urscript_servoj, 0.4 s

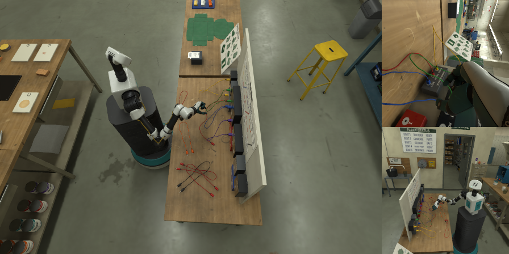R joints 15 34 129 48 -73 -66, 525 -265 201, 75 -21 -63, 25 97 -2, 19, tips 15 23 124, 15 70 126, 6 44 74, -10 40 66, -21 39 60. Torso joints 324. Base. Camera 216 -1075 1562, 10 46 -88, 95 -31 -5
servoj([0.2612, 0.5890, 2.2492, 0.8404, -1.2765, -1.1507])
rq_move(204)
set_thumb([0.015, 0.023, 0.124])
set_index([0.015, 0.070, 0.126])
set_middle([0.006, 0.044, 0.074])
set_ring([-0.010, 0.040, 0.066])
set_little([-0.021, 0.039, 0.060])
set_torso([0.324])
set_base([0.000, 0.000, 0.0000])

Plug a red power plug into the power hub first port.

servoj([0.2755, 0.5533, 2.2501, 0.8196, -1.3093, -1.1633])
rq_move(203)
set_index([0.015, 0.070, 0.125])
set_middle([0.006, 0.044, 0.075])
set_base([-0.019, -0.037, -0.0156])
